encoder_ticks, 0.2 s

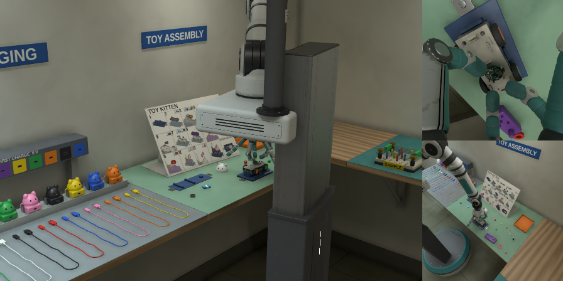R joints 66 61 102 0 17 28, 253 -442 67, 0 1 -100, -9 -100 -1, 32, tips 0 -25 132, 111 -36 131, 14 19 132, -14 19 132, -113 -37 129. Torso joints 871. Base. Camera -566 1475 811, 45 -84 -30, -88 -47 0
2804,2742,3210,2051,2244,2370,32,0,-25,132,111,-36,131,14,19,132,-14,19,132,-113,-37,129,871,0,0,2048

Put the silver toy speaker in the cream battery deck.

2769,2716,3266,2053,2209,2397,35,0,-26,132,113,-36,129,15,20,132,-15,20,132,-113,-37,129,871,0,0,2048
